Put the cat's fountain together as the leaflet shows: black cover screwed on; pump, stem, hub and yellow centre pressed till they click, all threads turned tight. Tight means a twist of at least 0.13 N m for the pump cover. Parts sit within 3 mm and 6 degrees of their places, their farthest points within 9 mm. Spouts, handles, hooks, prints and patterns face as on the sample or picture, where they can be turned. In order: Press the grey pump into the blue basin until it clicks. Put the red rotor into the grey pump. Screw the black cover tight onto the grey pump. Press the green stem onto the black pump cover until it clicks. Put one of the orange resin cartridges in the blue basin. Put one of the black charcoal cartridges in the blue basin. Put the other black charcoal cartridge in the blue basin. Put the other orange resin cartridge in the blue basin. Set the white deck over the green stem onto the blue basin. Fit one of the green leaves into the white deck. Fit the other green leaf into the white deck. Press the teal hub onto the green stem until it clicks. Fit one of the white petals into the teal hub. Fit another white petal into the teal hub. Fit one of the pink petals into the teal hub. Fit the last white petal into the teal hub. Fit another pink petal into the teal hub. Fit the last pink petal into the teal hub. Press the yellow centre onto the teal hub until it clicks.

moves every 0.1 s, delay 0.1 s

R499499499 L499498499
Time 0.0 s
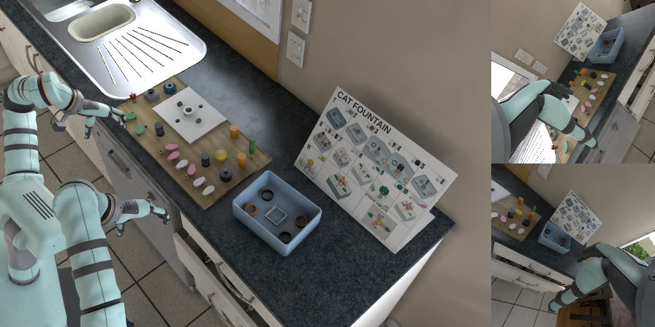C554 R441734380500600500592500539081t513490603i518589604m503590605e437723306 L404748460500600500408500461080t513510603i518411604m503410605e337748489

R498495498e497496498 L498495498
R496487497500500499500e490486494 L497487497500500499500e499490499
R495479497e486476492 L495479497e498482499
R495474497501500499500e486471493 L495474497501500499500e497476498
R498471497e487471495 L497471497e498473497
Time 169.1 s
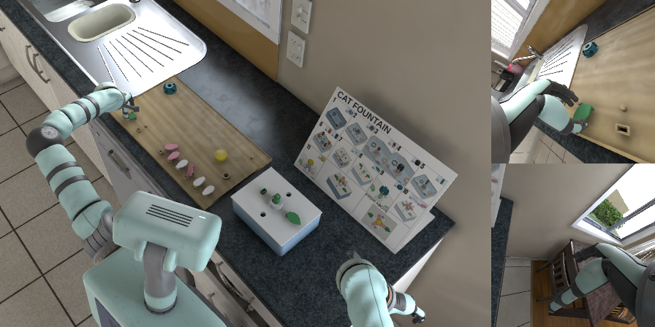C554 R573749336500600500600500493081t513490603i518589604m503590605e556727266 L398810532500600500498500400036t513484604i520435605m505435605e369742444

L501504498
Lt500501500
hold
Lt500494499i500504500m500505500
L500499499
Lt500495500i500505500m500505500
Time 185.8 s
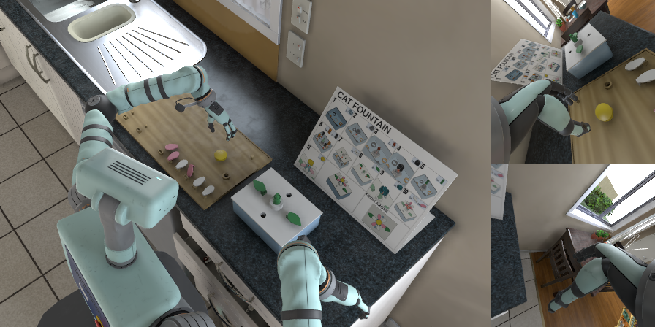C554 R546748340500600500597500475081t513490603i518589604m503590605e518727273 L479792495500600500413500549046t513490605i520431606m506431605e391764493

hold
hold
hold
hold
hold
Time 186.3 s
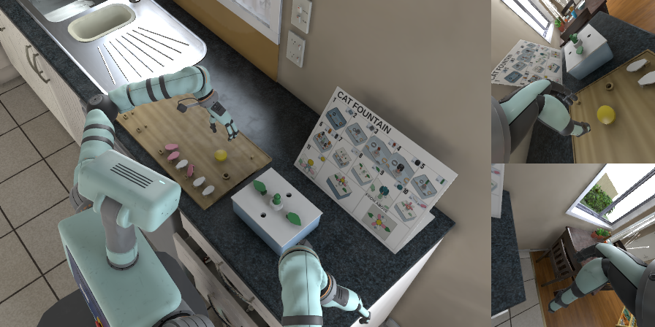C554 R546749338500600500597500475081t513490603i518589604m503590605e516727273 L480791494500600500413500550046t513490605i520431606m506431605e391764494

hold
hold
hold
L492500509500495500500t500498500m500501500
L483502522500490500500t500492499i500504499m500504499
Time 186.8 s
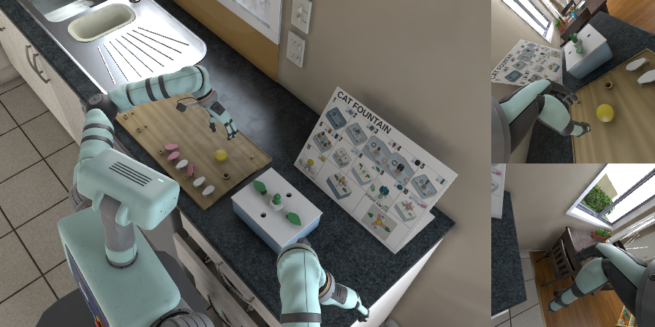C554 R546749339500600500597500475081t513490603i518589604m503590605e516727274 L479792495500600500413500549046t513490605i520431606m506431605e391764494

L476504532500485500500t500497500i500502500m500502500
L472505539500482500500t500501500
L471506541500481500500m500499500
L471506540501481500500m500499500
L471505540501481500500
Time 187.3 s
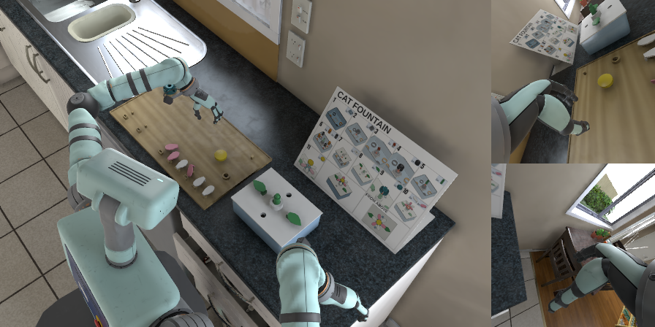C554 R546749339500600500597500475081t513490603i518589604m503590605e516727273 L465795515500600500402500519042t513488604i520433606m506433605e379760492

L471504541501481500500
L470505541500481500500
L470506540500481500500
L471505540501481501500
L471505540501481501500
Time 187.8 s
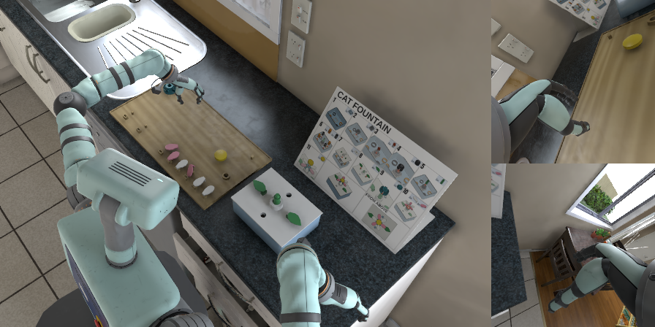C554 R546749339500600500597500475081t513490603i518589604m503590605e516727273 L449799538500600499401500483042t513488604i520433606m506433605e371756489

L472505540501481500500
L472506539501481500500
L471506540500481500500
L472505539500482501500
L478504532501485501500
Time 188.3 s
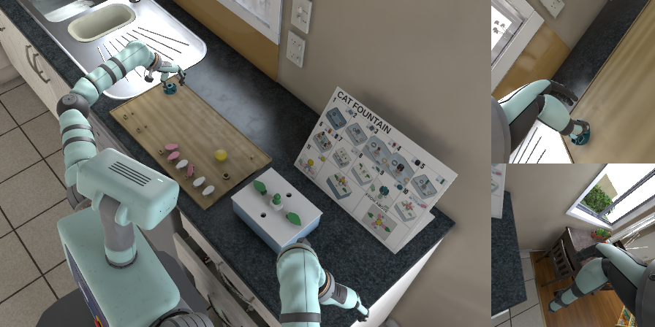C554 R546749339500600500597500475081t513490603i518589604m503590605e516727274 L433802561501600499414500449042t513488604i520433606m506433605e372759489

L483503523501488501500
L491501512
L498499502501498500500
hold
hold
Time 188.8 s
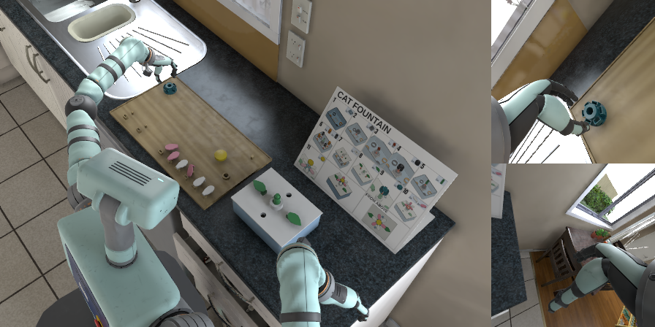C554 R546749339500600500597500475081t513490603i518589604m503590605e516727273 L427804570500600500422500437042t513488604i520433606m506433605e377762491

hold
L500498499
L502502498
L505509495
L505512493
L503512495
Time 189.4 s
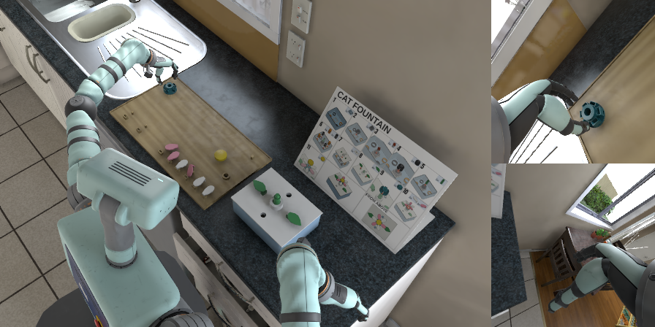C554 R546749339500600500597500475081t513490603i518589604m503590605e516727274 L428806569500600500422500437042t513488604i520433606m506433605e376763491

L501508497
L500503498
hold
L499498499
Lt500495500i500505500m500505500e502497501
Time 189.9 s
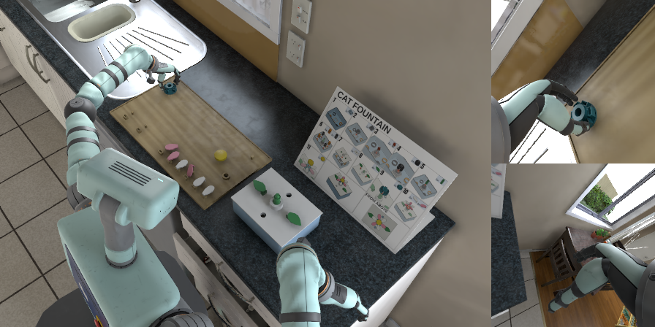C554 R546749339500600500597500475081t513490603i518589604m503590605e516727274 L429811568500600500422500437042t513488604i520433606m506433605e376764491

hold
Lt500495500i500506500m500505500
Lt500495500i500506500m500505500
Li500507499m500505500
Lt500501500i500507500m500499500
